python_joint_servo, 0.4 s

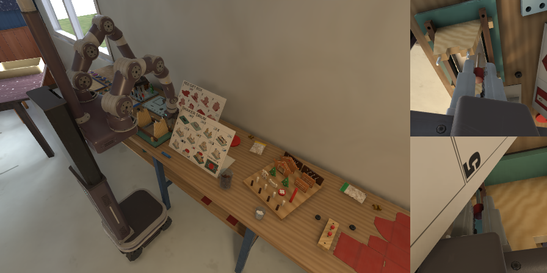R joints -11 40 49 73 36 19 67, 432 -74 113, 0 20 -98, -100 0 0, 13. L joints 5 36 6 117 25 23 39, 415 182 247, 0 -17 -99, 92 -38 6, 13. Torso joints 915. Base. Camera -289 -1008 993, 57 49 -65, 65 -76 0
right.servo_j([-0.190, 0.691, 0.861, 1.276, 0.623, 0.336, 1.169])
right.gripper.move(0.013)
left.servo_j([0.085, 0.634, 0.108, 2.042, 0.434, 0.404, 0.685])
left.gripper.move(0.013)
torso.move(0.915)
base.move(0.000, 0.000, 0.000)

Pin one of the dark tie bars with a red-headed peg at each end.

right.gripper.move(0.000)
left.servo_j([0.119, 0.846, 0.168, 1.882, 0.621, 0.322, 0.851])
left.gripper.move(0.000)
